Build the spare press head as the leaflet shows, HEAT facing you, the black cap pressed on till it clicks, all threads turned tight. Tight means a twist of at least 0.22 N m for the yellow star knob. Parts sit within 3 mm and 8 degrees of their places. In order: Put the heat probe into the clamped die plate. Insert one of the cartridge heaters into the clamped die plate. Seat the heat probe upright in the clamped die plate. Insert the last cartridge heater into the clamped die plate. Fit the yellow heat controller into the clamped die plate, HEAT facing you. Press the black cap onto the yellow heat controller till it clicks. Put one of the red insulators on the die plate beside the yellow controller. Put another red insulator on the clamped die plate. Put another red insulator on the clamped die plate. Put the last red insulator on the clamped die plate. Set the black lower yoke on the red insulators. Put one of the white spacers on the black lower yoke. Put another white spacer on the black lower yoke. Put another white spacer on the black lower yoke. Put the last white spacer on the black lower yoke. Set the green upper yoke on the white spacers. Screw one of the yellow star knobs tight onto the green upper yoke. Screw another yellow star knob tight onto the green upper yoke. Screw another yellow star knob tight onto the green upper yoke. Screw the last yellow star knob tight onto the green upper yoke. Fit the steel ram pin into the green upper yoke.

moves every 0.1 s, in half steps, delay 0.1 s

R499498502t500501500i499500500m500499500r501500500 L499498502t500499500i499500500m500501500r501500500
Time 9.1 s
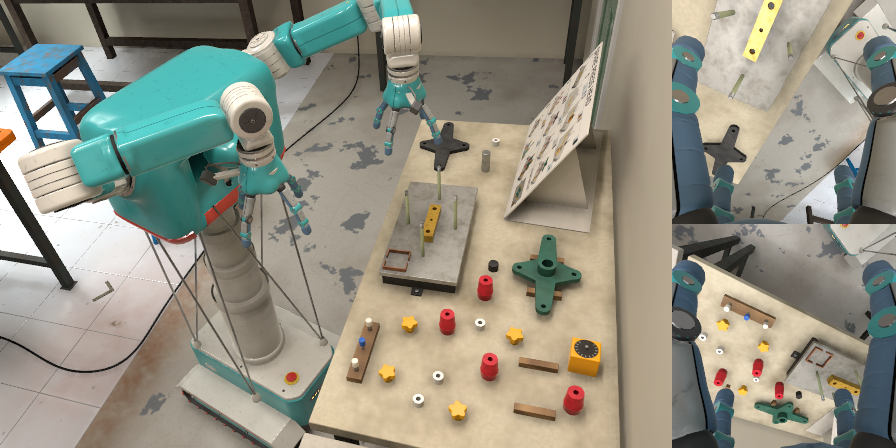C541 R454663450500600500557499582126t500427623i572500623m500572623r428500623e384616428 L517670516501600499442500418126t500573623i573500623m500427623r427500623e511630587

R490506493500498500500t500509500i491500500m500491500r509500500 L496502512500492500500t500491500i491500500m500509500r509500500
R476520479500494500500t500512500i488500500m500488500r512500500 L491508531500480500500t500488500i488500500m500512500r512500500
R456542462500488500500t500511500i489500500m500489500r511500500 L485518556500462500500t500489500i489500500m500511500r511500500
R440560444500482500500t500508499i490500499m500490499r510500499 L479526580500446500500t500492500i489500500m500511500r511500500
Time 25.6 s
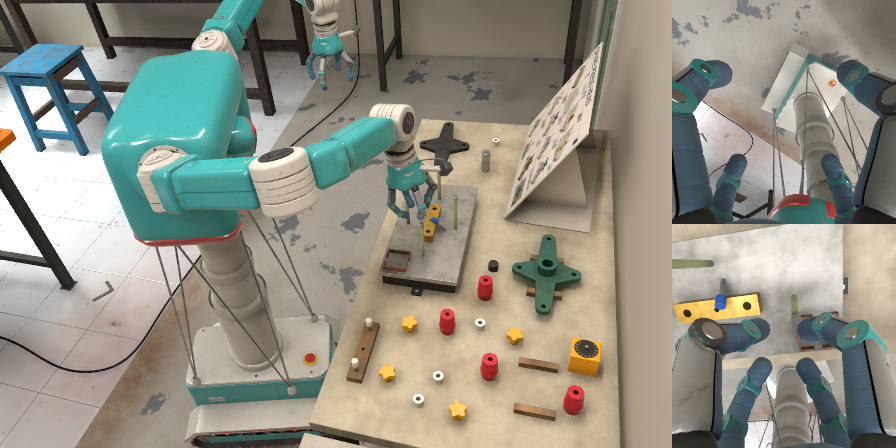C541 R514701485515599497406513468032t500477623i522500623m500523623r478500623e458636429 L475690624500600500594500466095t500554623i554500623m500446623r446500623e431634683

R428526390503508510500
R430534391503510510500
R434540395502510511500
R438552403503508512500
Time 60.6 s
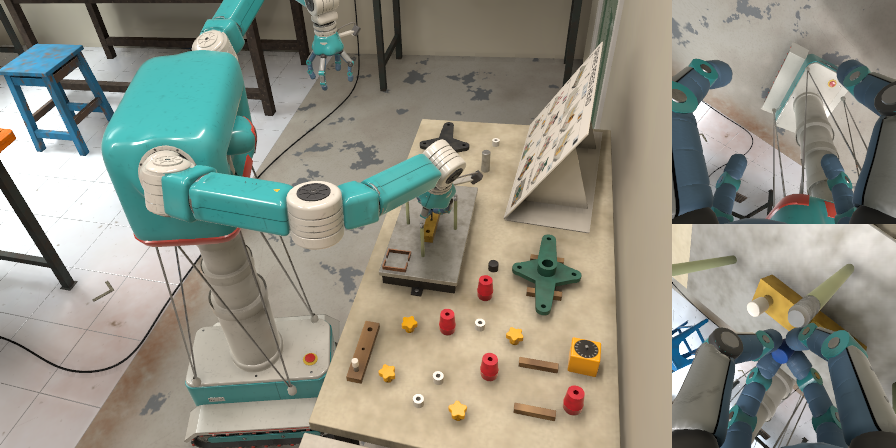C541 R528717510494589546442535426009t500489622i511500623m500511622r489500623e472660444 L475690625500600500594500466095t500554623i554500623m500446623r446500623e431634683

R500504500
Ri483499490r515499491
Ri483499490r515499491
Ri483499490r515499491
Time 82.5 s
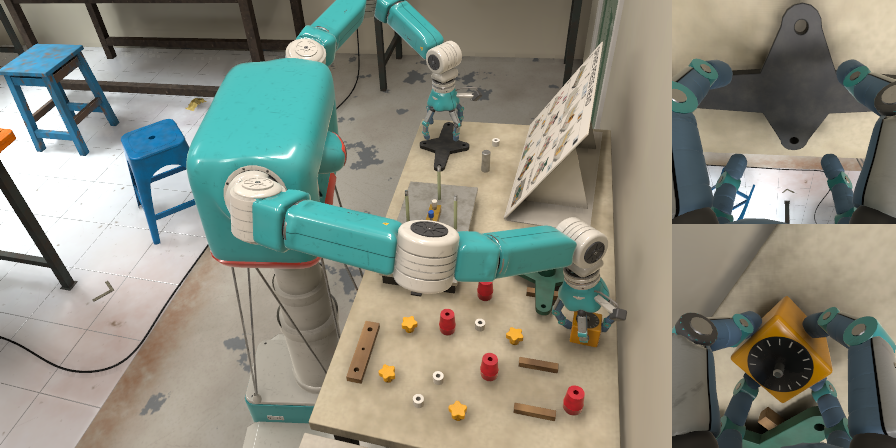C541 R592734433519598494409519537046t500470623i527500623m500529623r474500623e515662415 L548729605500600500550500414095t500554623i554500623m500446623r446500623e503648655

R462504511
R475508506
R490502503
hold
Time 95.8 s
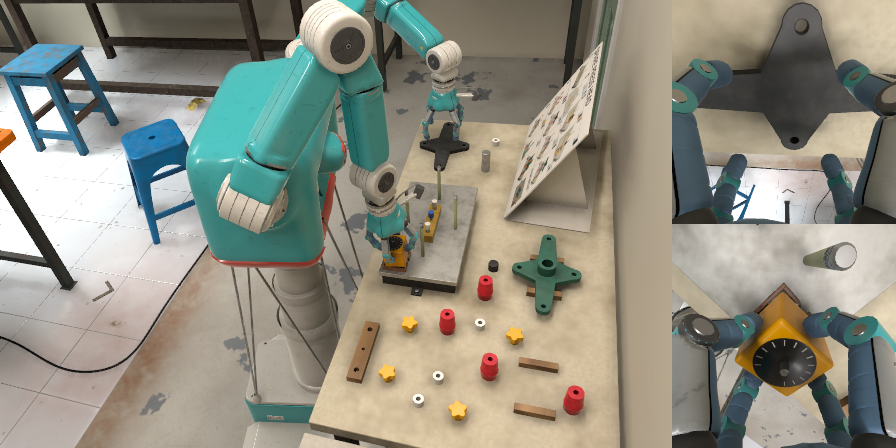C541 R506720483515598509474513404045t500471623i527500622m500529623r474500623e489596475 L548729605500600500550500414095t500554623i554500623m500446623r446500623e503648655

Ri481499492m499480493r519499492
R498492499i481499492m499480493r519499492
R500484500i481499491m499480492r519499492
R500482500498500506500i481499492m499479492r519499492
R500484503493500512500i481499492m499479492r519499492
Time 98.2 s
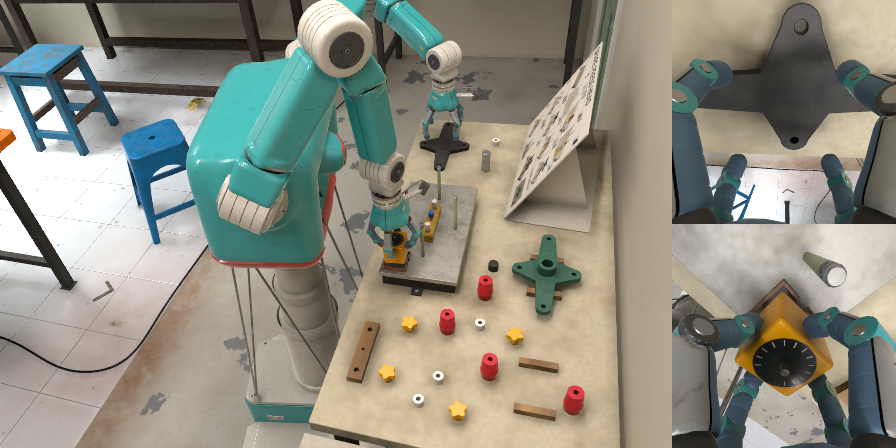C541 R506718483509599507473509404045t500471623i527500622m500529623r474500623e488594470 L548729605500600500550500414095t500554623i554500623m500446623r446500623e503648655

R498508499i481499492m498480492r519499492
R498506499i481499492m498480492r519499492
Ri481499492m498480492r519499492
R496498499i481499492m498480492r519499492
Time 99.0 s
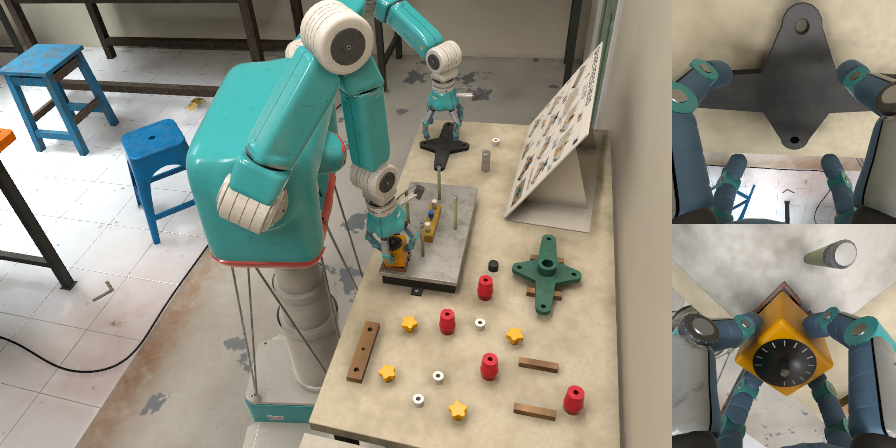C541 R506721483514599510474513404045t500471623i527500622m500529623r474500623e489596474 L548729605500600500550500414095t500554623i554500623m500446623r446500623e503648655

R500510497493500512500i481498492m498480493r520498492
R502512497491500516500i481498493m498481493r520498492
R498496496502500497500i482498494m498481494r520498492
Ri483498494m498481494r520498491
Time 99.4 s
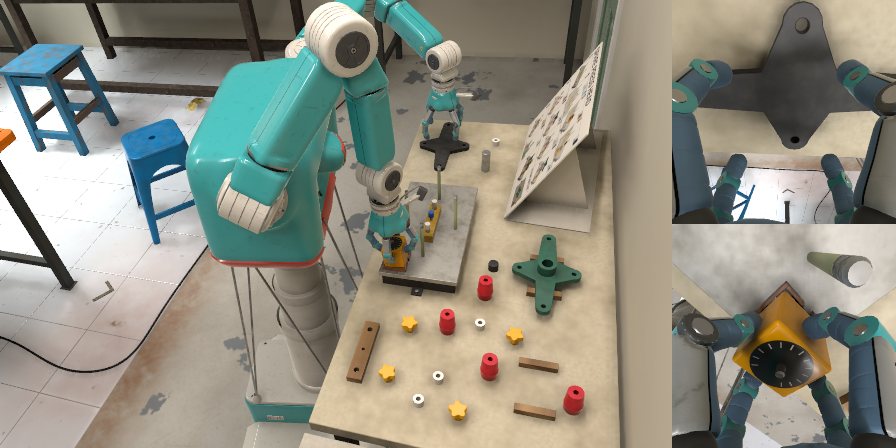C541 R506722483508599506473508404044t500471623i526500621m500528622r473500623e491597473 L548729605500600500550500414095t500554623i554500623m500446623r446500623e503648655

Ri482498493m498481493r520498491
Ri481498493m498480493r520498491
Ri481498493m498480493r520498492
Ri482498493m498480493r520498492
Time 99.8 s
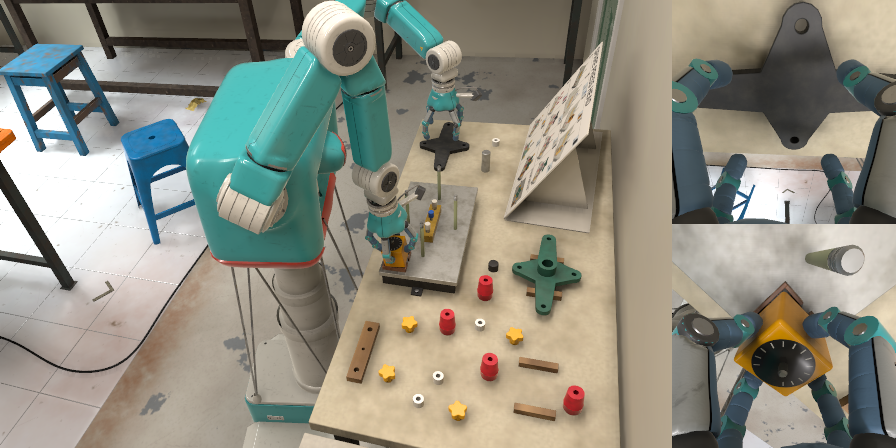C541 R506721483512599509474512404045t500471623i527500622m500529623r474500623e489596474 L548729605500600500550500414095t500554623i554500623m500446623r446500623e503648655

R498496499i482498493m498480493r520498492
R498490499i482498493m498480493r520498491
R500484500499500502500t500516494i482498493m498480492r520498491
R502480501494500508500i482498493m498480492r520498491
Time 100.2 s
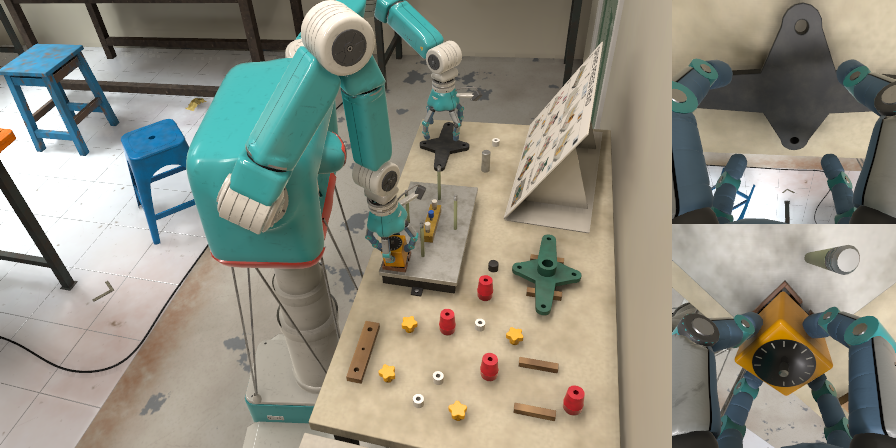C541 R506720483512599508474511404045t500471623i527500622m500529623r474500623e489596473 L548729605500600500550500414095t500554623i554500623m500446623r446500623e503648655

R503480502490500513500i482498493m498480492r520498491
R506480502491498516500i482498493m498480492r520498491
R506484502493500512500i482498493m498480492r520498491
R502490501497500508500i482498493m498480492r520498491
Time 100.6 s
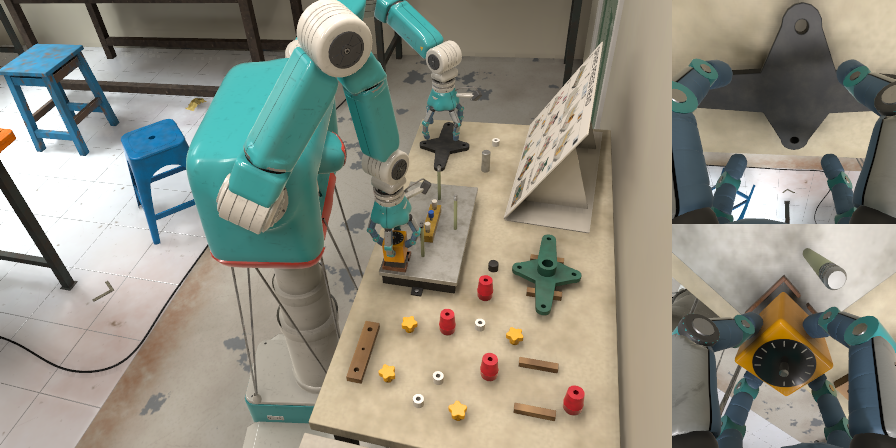C541 R507717483503600503473503404045t500471623i527500622m500529623r474500623e488594469 L548729605500600500550500414095t500554623i554500623m500446623r446500623e503648655

R499494502i482498493m498480492r520498491
Ri482498493m497480492r520498491
Ri482498493m497480492r520498491
R499502502500502500500i482498493m497480492r520498491
R499516502500506500500i482498493m497480492r520498491
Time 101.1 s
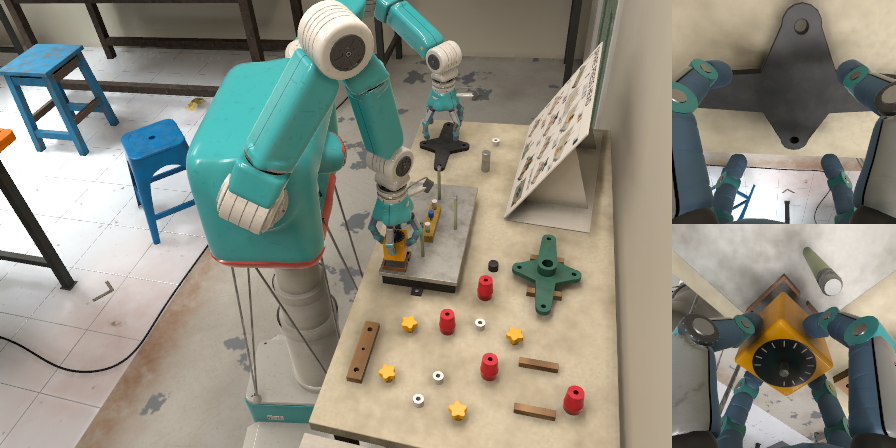C541 R507716483500600502473502404045t500471623i527500622m500529623r474500623e489594467 L548729605500600500550500414095t500554623i554500623m500446623r446500623e503648655

R498522503500508500500i482498493m497480492r520498491
R500512503i482498493m497480492r520498491
Ri482498493m497480492r520498491
Ri482498493m497480492r520498491
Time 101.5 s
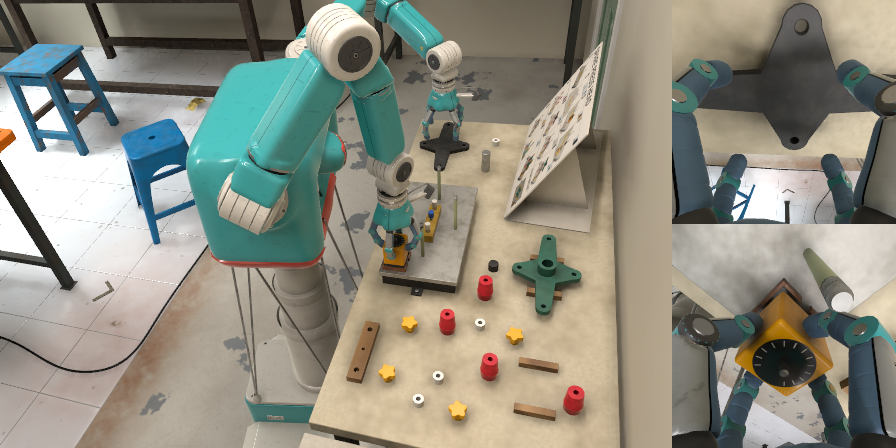C541 R507720484500600502469502405045t500471623i527500622m500529623r474500623e491596470 L548729605500600500550500414095t500554623i554500623m500446623r446500623e503648655

Ri482498493m497480492r520498491
R497498500i482498493m497480492r520498491
R497500500i482498493m497480492r520498491
R498502499i482498493m497480492r520498491
R498504499i482498493m497480492r520498491
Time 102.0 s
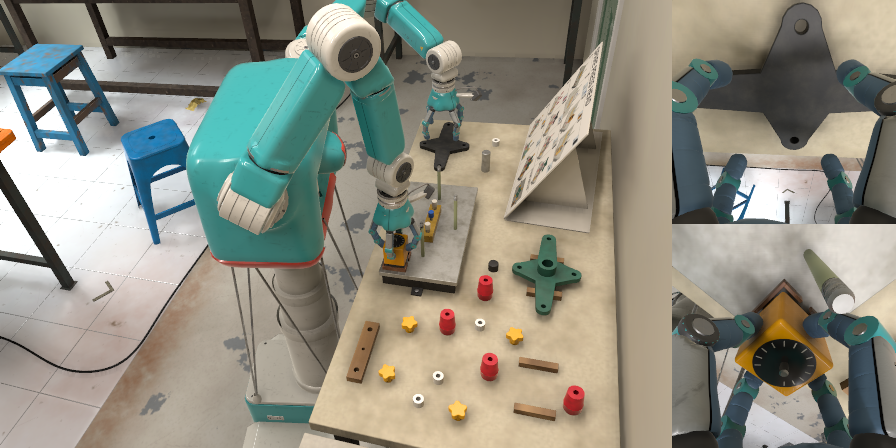C541 R507720484500600502469502405045t500471623i527500622m500529623r474500623e491597470 L548729605500600500550500414095t500554623i554500623m500446623r446500623e503648655

R500504500i482498493m497480492r520498491
R499504502i482498493m497480492r520498491
R497506500i482498493m497480492r520498491
R498508499i482498493m497480492r520498491
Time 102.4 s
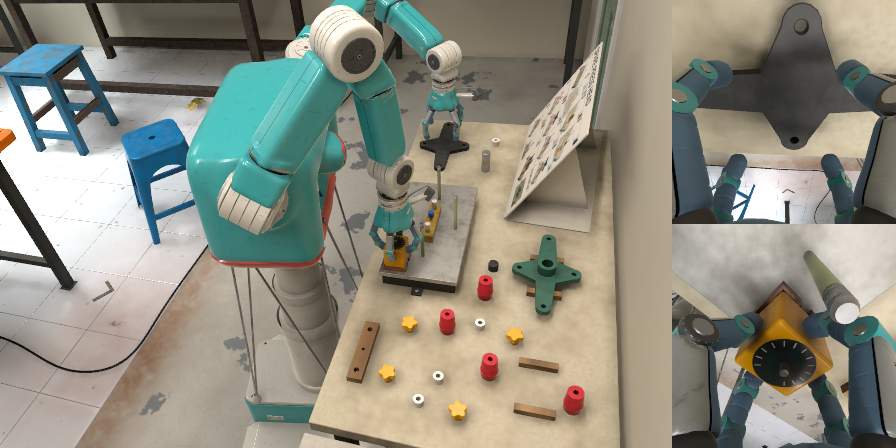C541 R507722484500600502469502405045t500471623i527500622m500529623r474500623e492598471 L548729605500600500550500414095t500554623i554500623m500446623r446500623e503648655

R500508500i482498493m497480492r520498491
Ri482498493m497480492r520498491
Ri482498493m497480492r521498491
Ri482498493m497480492r520498491
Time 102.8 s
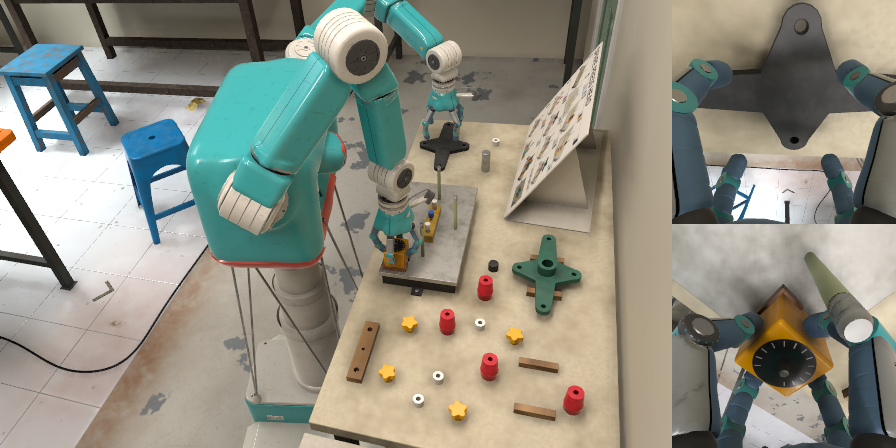C541 R507723484500600502469502405044t500471623i527500622m500529623r474500623e494599472 L548729605500600500550500414095t500554623i554500623m500446623r446500623e503648655

Ri482498493m497480492r520498491
Rt500511496i487498496m498486495r515498494
Rt500503499i496499499m499496499r504499499
R498496499t500499500i501500500m500501500r499500500
Rt500498500i502500500m500502500r498500500
R498494499t500497500i503500500m500503500r497500500
R499492502t500496500i504500500m500504500r495500500
R499488502t500496500i505500500r494500500
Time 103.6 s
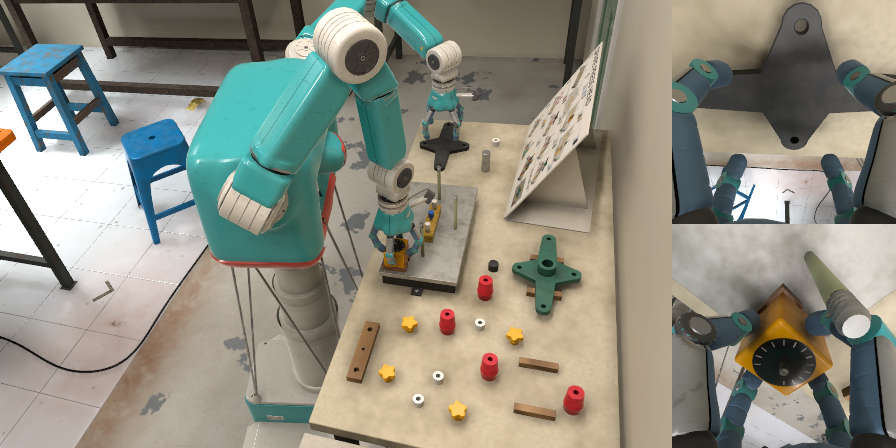C541 R507723484500600502469502405050t500469623i529500623m500532623r471500623e493599472 L548729605500600500550500414095t500554623i554500623m500446623r446500623e503648655

R500474500t500498500m500502500
R498460499
R497456500
R497462500
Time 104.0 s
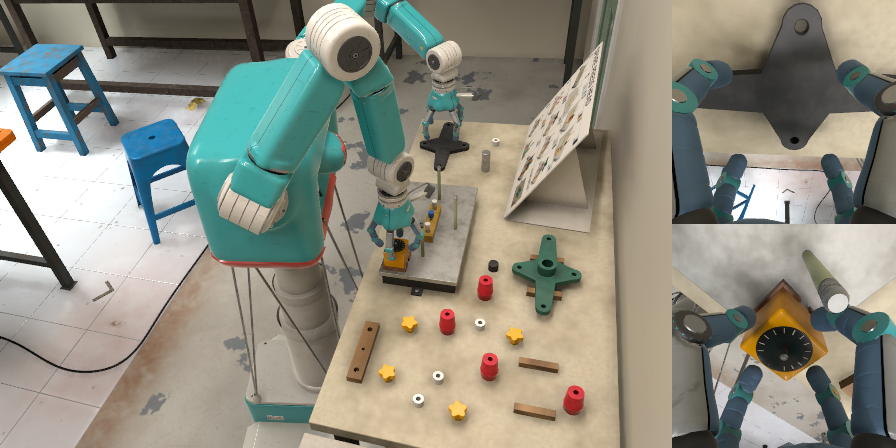C541 R507718484501600502469502405056t500465623i534500623m500535623r466500624e490595469 L548729605500600500550500414095t500554623i554500623m500446623r446500623e503648655

R500478500
hold
hold
R497498500
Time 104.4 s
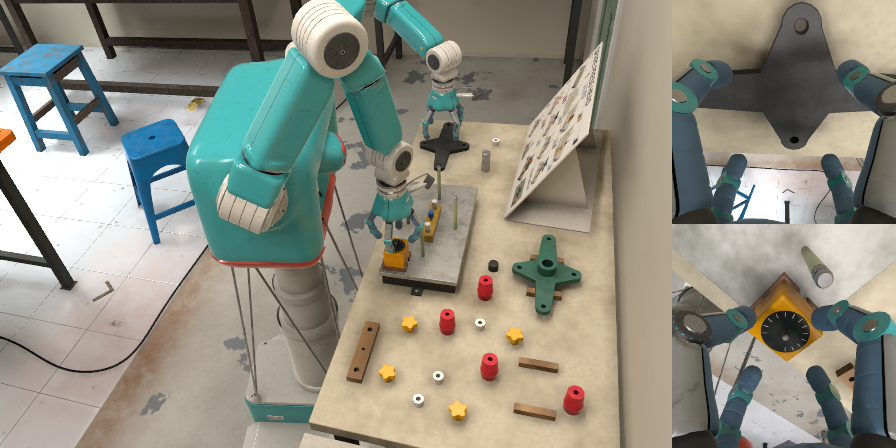C541 R507713484500600502469502405056t500465623i534500623m500535623r465500624e487592466 L548729605500600500550500414095t500554623i554500623m500446623r446500623e503648655

R497492500t500505500i496500501m500495500r506500500
R500472500
R508450499t500505500i496500500m500495500
R526430499t500501500m500498500
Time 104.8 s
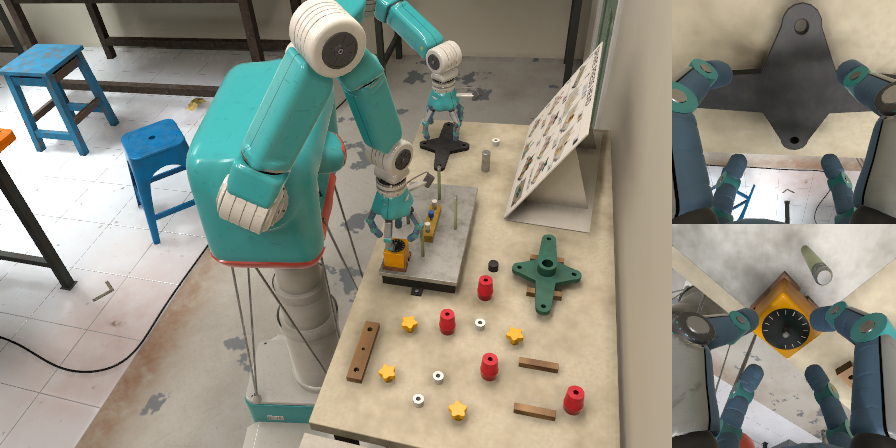C541 R507711484500600502469502405050t500469623i532500623m500532623r469500624e485591464 L548729605500600500550500414095t500554623i554500623m500446623r446500623e503648655

R548426499500498500500t500505499i492500498m500492498r508500498e486488426
R574452499500492500500t500502500i497500500m500497500r502500500e528516421
R589484495500480500500t500506499i493500498m500492498r508500498e564544426
R582508497498452499500t500500501i501500501m500501501r498500501e579562427
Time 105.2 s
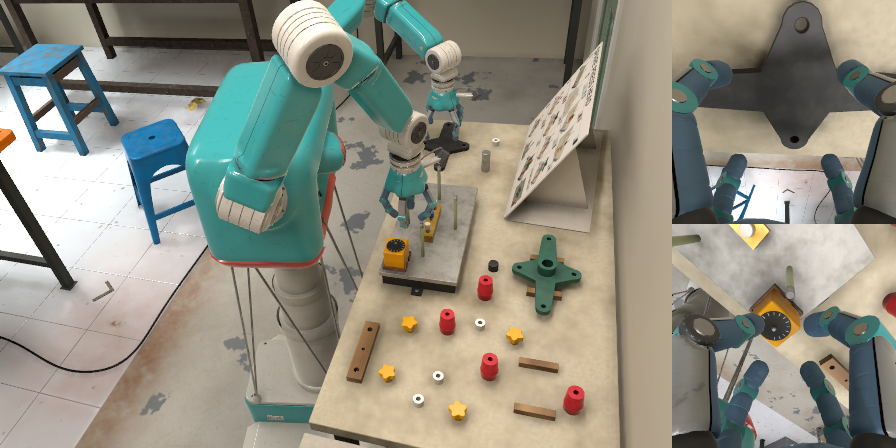C541 R516698484500600502472502404040t500473623i527500622m500526623r475500623e483589450 L548729605500600500550500414095t500554623i554500623m500446623r446500623e503648655

R567516498498428499500t500499500e572564439
R557522498501418498500m500503501e559560459
R554524498501416498500t500499500r498500500
R551528499500416500500
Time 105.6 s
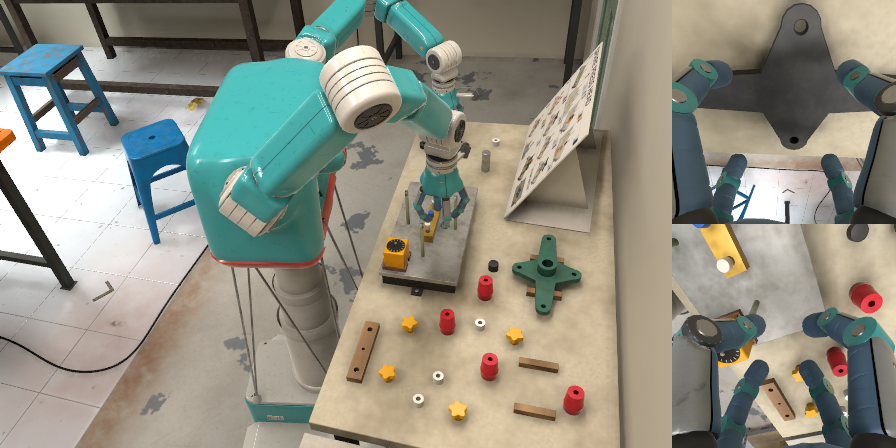C541 R532702483499600501517501401040t500473623i527500623m500526623r473500623e498602438 L548729605500600500550500414095t500554623i554500623m500446623r446500623e503648655

R551528499500416500500
R551530499501416498500e539554492
R548532499500416497500
R546534500500416497500
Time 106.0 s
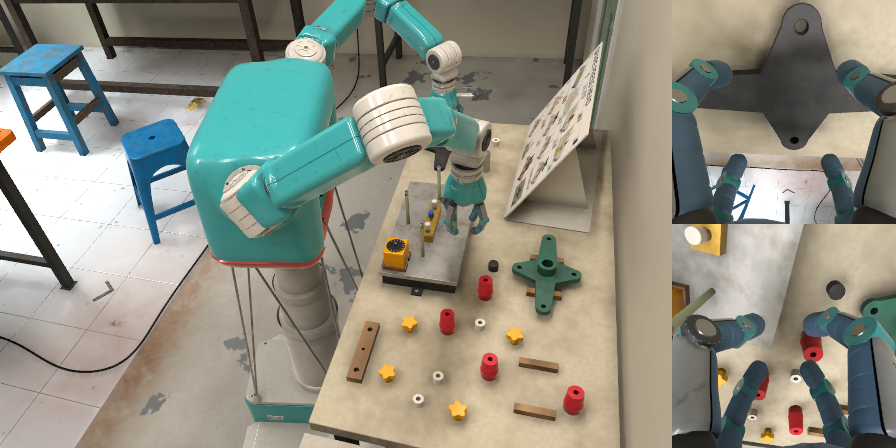C541 R544708483499600501571501430041t500473623i527500623m500527623r473500623e507614434 L548729605500600500550500414095t500554623i554500623m500446623r446500623e503648655

R544536498500416500500
R542540497500416500500
R538544499501416498500e526556502
R531546499501418498500e522552501
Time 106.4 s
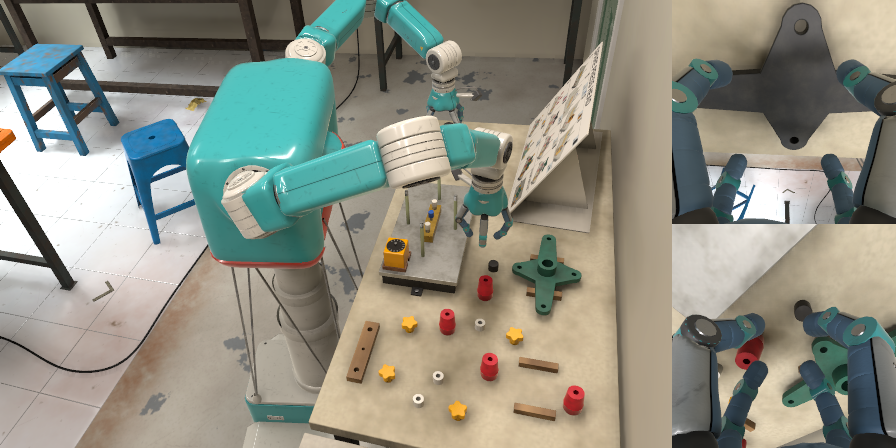C541 R553716482499600500599501484041t500473623i527500623m500527623r473500623e514627432 L548729605500600500550500414095t500554623i554500623m500446623r446500623e503648655

R523546500501422498500e519548502
R513538500501440498500
R504526501500458500500
R502510501500478500500
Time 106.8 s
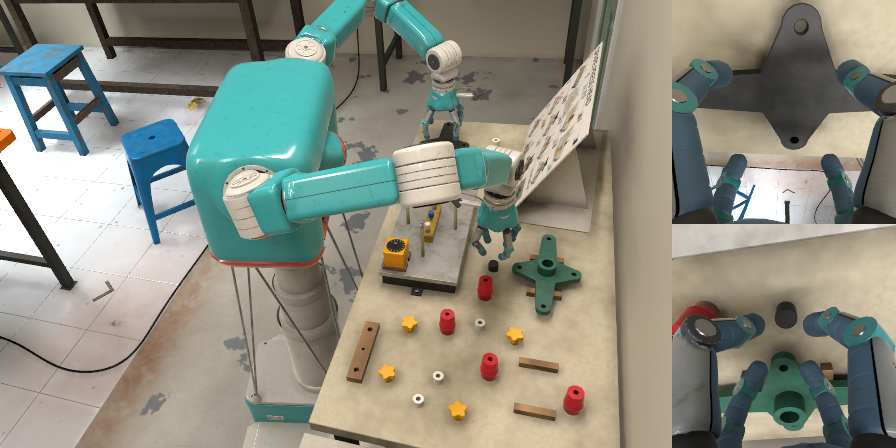C541 R559726482500600500593500537041t500473623i527500623m500527623r473500623e518637433 L548729605500600500550500414095t500554623i554500623m500446623r446500623e503648655

hold
hold
hold
hold
R496510502t500505500i495500500m500495500r505500500
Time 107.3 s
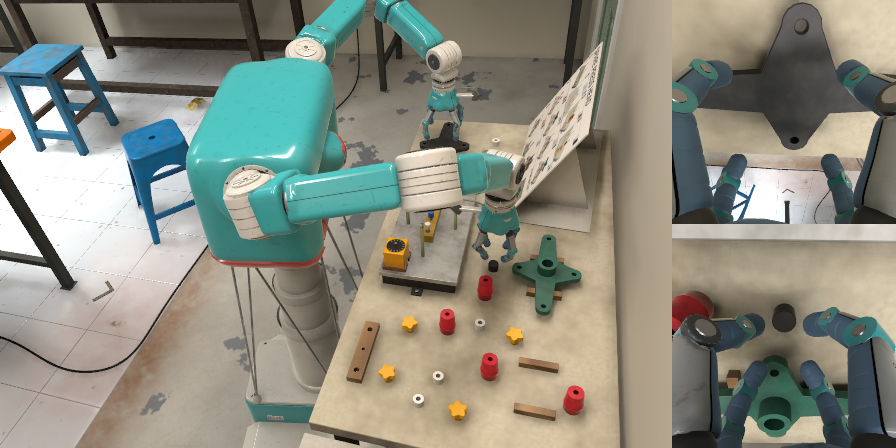C541 R559728482500600500589500546041t500473623i527500623m500527623r473500623e519639433 L548729605500600500550500414095t500554623i554500623m500446623r446500623e503648655

R495522504
R496532502t500505500i494500500m500495500r505500500
R497532500t500505500i494500500m500494500r505500500
R497528500t500505500i494500500m500495500r505500500
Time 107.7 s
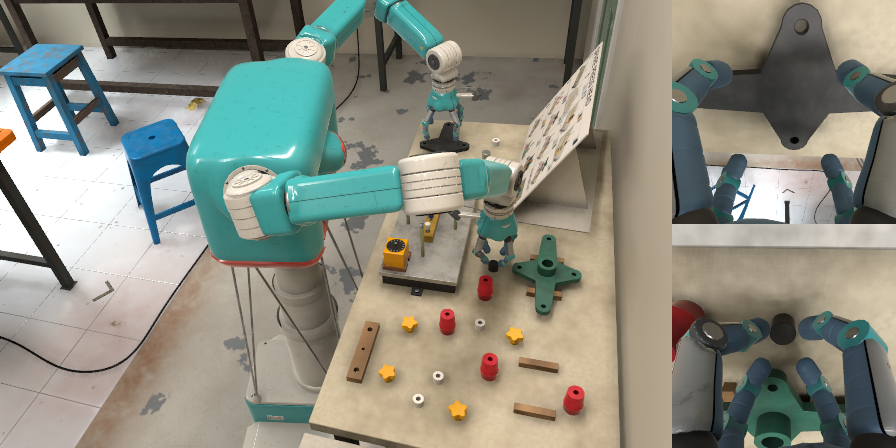C541 R559734483500600500589500546031t500478623i522500623m500522623r477500623e520642434 L548729605500600500550500414095t500554623i554500623m500446623r446500623e503648655

R497522500t500505500i494500500m500494500r505500500
R499514502t500505500i494500500m500494500r505500500
R497508500t500505500i494500500m500494500r505500500
Rt500505500i494500500m500494500r505500500
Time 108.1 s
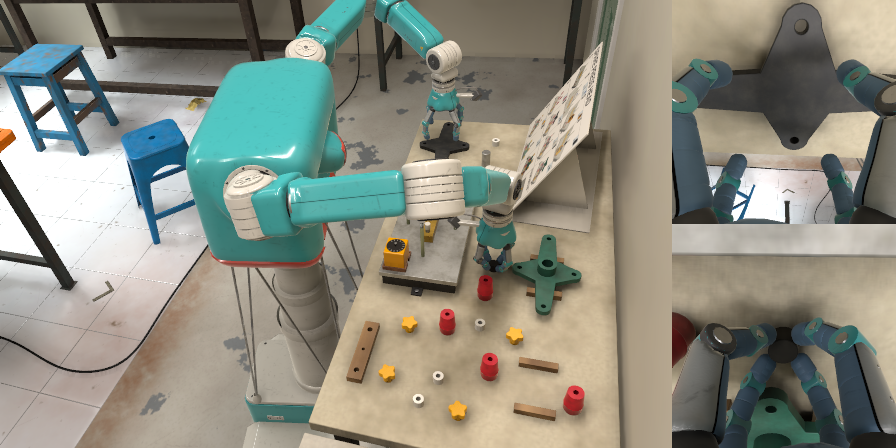C541 R559738483500600500589500546020t500484623i516500624m500516624r482500623e521645434 L548729605500600500550500414095t500554623i554500623m500446623r446500623e503648655

R498500499t500501499i497500499m500497499r502500499
Rt500507496i489500494m500488494r511500495
Rt500513492i481500488m500480488r519500489
Rt500516491i477500485m500476485r523500486
hold
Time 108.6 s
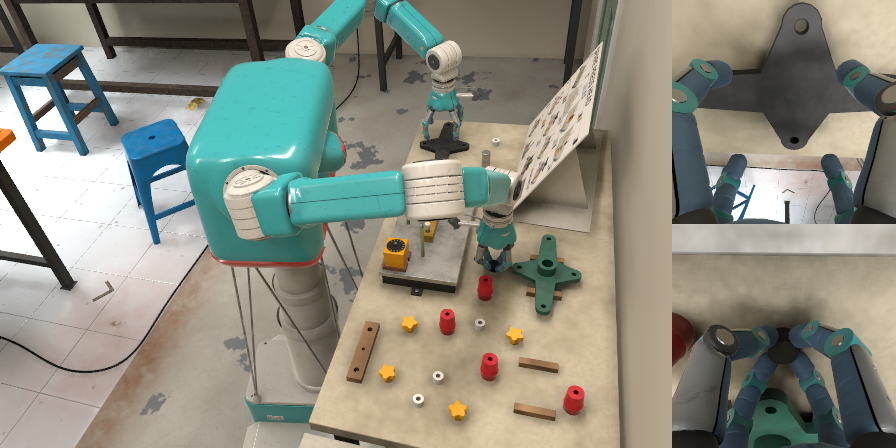C541 R559738483500600500589500546016t500485623i514500623m500514623r484500623e521645434 L548729605500600500550500414095t500554623i554500623m500446623r446500623e503648655

hold
R497484500m500478486
R497464500500496500500
R494432501500486497500
R484408501498478499500e479440484
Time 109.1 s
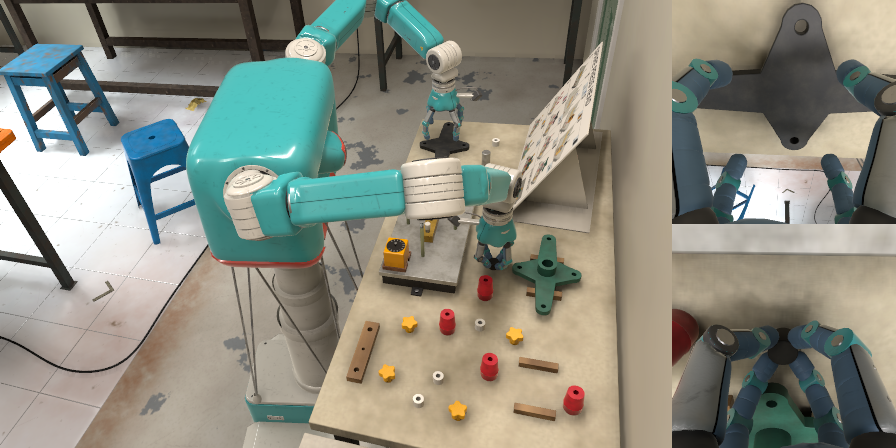C541 R559736483500600500588500547016t500485623i513500623m500514623r485500623e520644434 L548729605500600500550500414095t500554623i554500623m500446623r446500623e503648655

R467392500500472500500e471428478
R450388502500468500500
R429398501500468500500
R410416502500468500500
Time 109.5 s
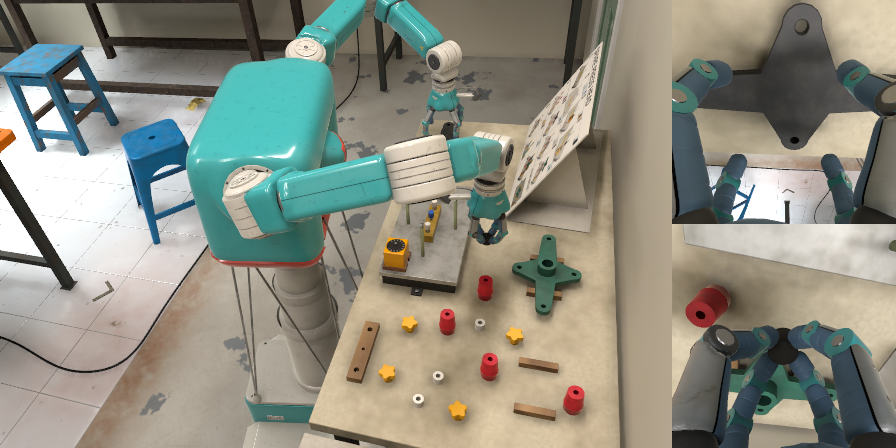C541 R551712483501600500575499566016t500485623i513500623m500514623r485500623e512626427 L548729605500600500550500414095t500554623i554500623m500446623r446500623e503648655

R395434503500468500500e454444468
R386450501500468500500e455450473
R380468502500468500500e460460477
R380486502500470500500e469472484
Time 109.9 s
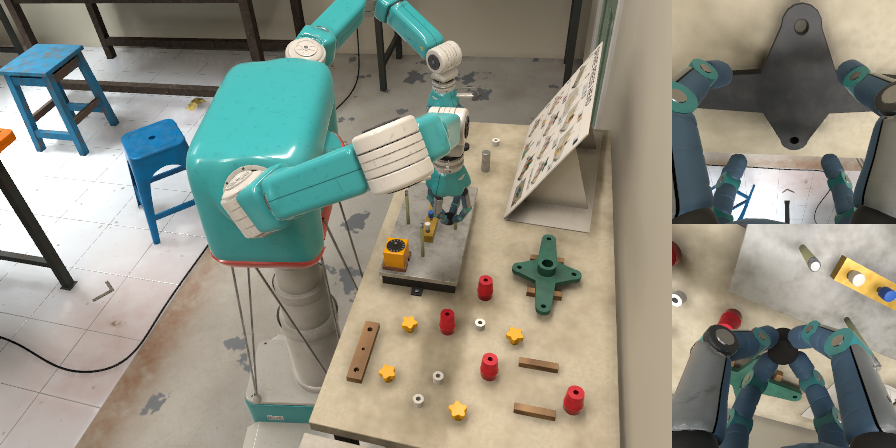C541 R531700483501600500560499580016t500485623i513500623m500514623r485500623e504617422 L548729605500600500550500414095t500554623i554500623m500446623r446500623e503648655

R396512501500472500500e485486496
R420534502500474500500
R450548502499480502500
R476546502499486502500
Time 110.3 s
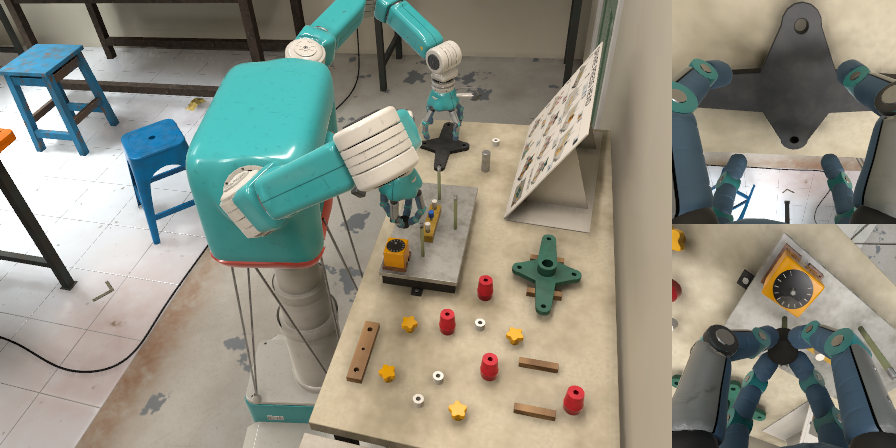C541 R509702483502600500542499591015t500485623i513500623m500514623r485500623e501613420 L548729605500600500550500414095t500554623i554500623m500446623r446500623e503648655

R492528501
R497508500500498500500
hold
hold
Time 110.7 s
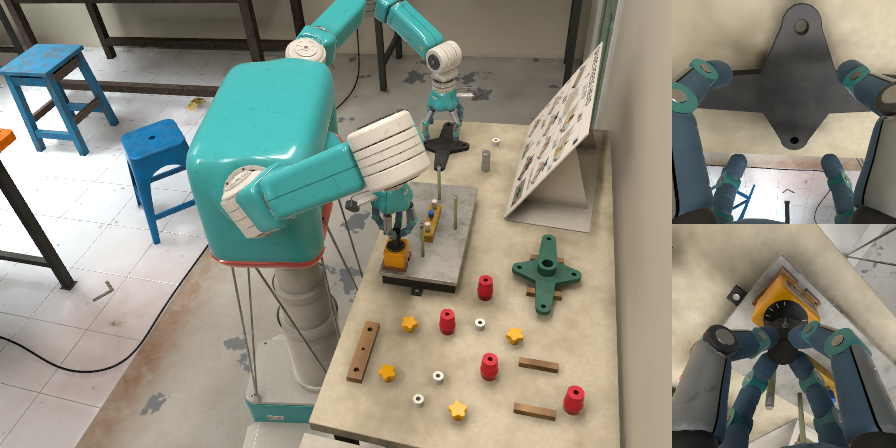C541 R506709484502600499536500593015t500485623i513500623m500514623r485500623e504617422 L548729605500600500550500414095t500554623i554500623m500446623r446500623e503648655

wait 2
R497504500495500506500
R496512502490500510500
R496514505491500508500
R498510503494500505500
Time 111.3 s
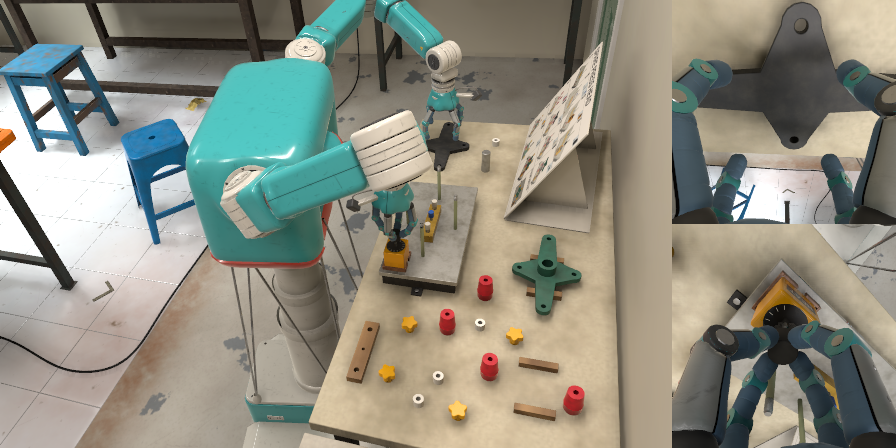C541 R506710484498600496536504593015t500485623i513500623m500514623r485500623e506618424 L548729605500600500550500414095t500554623i554500623m500446623r446500623e503648655

R497508500
R497510500
R497512500
R498512499
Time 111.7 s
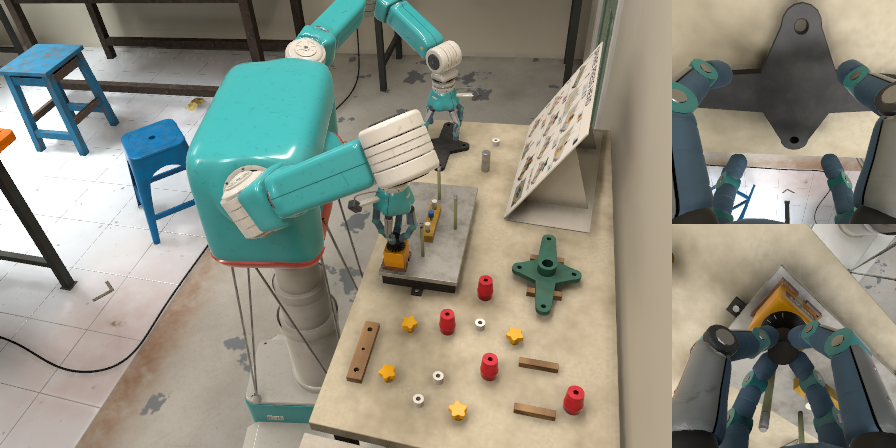C541 R506713484495600493536508593015t500485623i513500623m500514623r485500623e508619427 L548729605500600500550500414095t500554623i554500623m500446623r446500623e503648655

R498508499
hold
hold
Ri479499487m499478486r522499487
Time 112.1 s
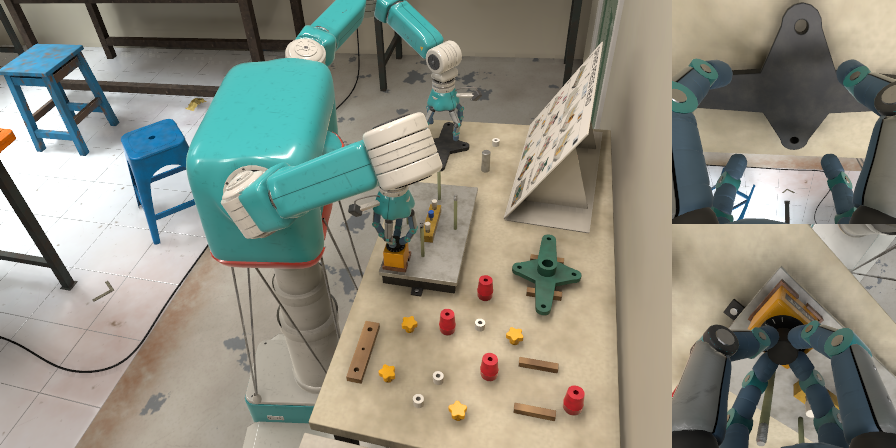C541 R506715484496600493536508593016t500485623i513500623m500514623r485500623e509621427 L548729605500600500550500414095t500554623i554500623m500446623r446500623e503648655

Rt500518489i474499483m499473482r526499483
R499502502t500528479i463499467m499462466r537499468e501496506
R499506502t500531475i459499460m500459459r541499461
R499508502t500531475i459499459r541499461
R500512500
R500514500i460499460r540499462
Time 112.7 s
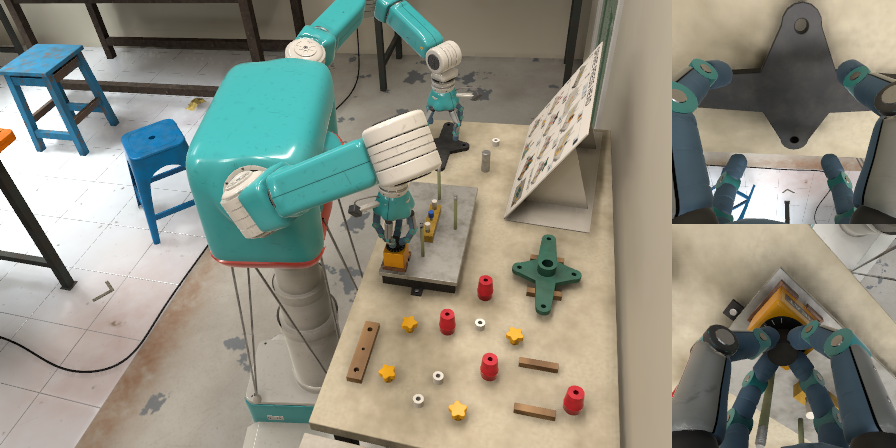C541 R506716484496600493536508593014t500486622i513500622m500513622r485500622e509620428 L548729605500600500550500414095t500554623i554500623m500446623r446500623e503648655

R497516500i460500459r540500461
R498516499
R498514499
R499508502
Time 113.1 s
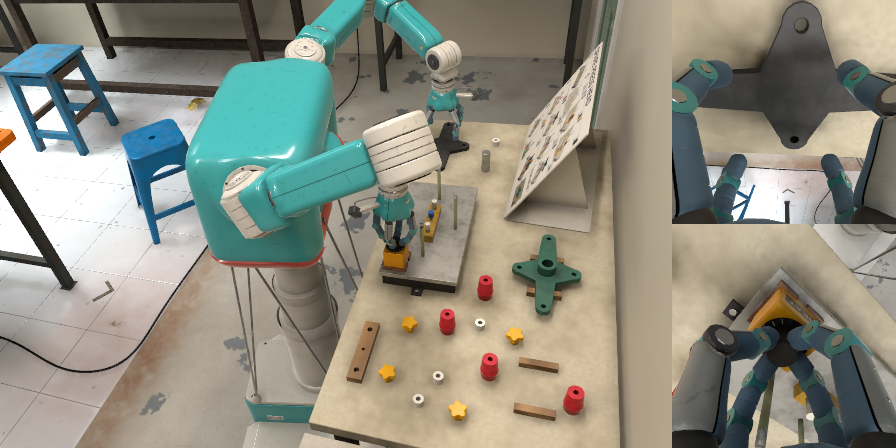C541 R506716484496600493536508593014t500486622i513500622m500513622r485500622e510621428 L548729605500600500550500414095t500554623i554500623m500446623r446500623e503648655

R499502502
R499498502
R497496500
R498496499
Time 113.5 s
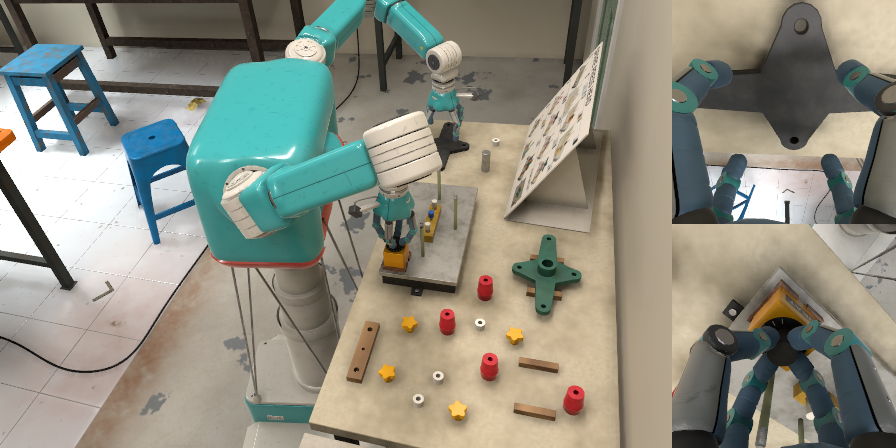C541 R506716484496600493536508593014t500486622i513500622m500513622r485500622e509621428 L548729605500600500550500414095t500554623i554500623m500446623r446500623e503648655

R498496499
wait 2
Rt500517489i475500483m500475483r525500484
R499494502t500501500i499500500m500499500r501500500
R499492502t500498500i501500500m500501500r499500500
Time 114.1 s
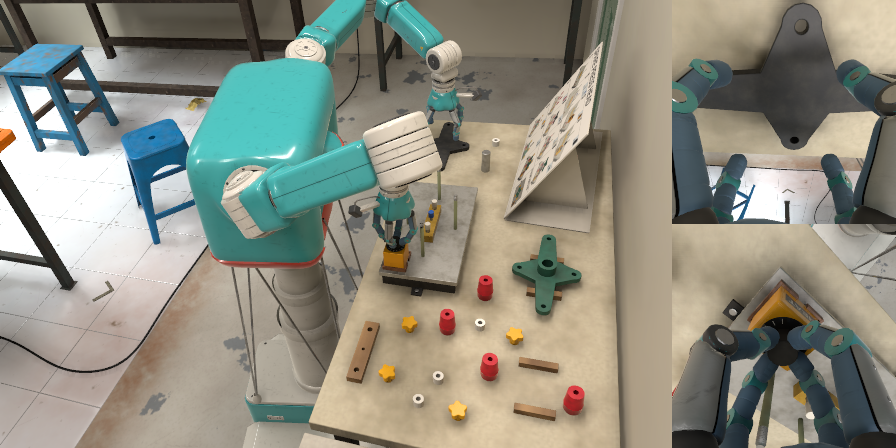C541 R506716484496600493536508593015t500486622i513500622m500514622r485500622e509621428 L548729605500600500550500414095t500554623i554500623m500446623r446500623e503648655

R498492499t500497500i502500500m500502500r498500500
R498492499t500497499i503500499m500502499r497500499
R498488499t500492500i509500500m500508500r493500500
R501468496t500488500i515500499m500514500r487500500
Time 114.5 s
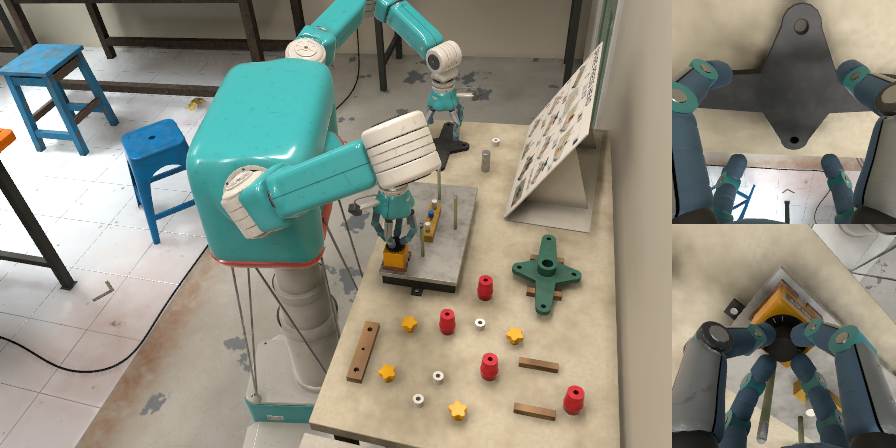C541 R506715484496600493536508593022t500482622i516500623m500517622r482500622e509620428 L548729605500600500550500414095t500554623i554500623m500446623r446500623e503648655

R504452488t500489501i513500501m500513501r489500501
R518454463e465482453
R534470435500502500500e459496431
R545498414501518498500r498500500e459514418
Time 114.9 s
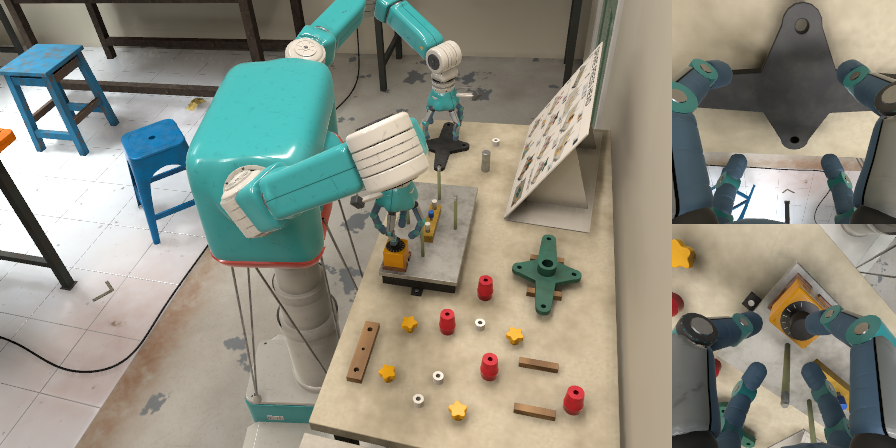C541 R509706479496600493536508593046t500470623i530500623m500529623r471500623e504617421 L548729605500600500550500414095t500554623i554500623m500446623r446500623e503648655

R550522405502536497500i501500500e461528420
R548534404502550497500e462532428
R548540408504558495500e464534438
R547544412504562495500e470532450
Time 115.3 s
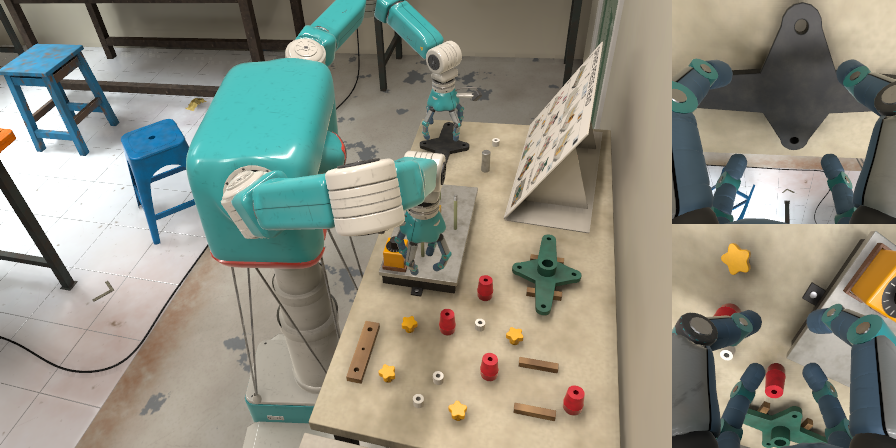C541 R519711459496600497561505579047t500470623i531500623m500530623r469500623e495621405 L548729605500600500550500414095t500554623i554500623m500446623r446500623e503648655

R542544419502560494500
R530540440502548494500
R518532463501532496500
R508518483500516497500
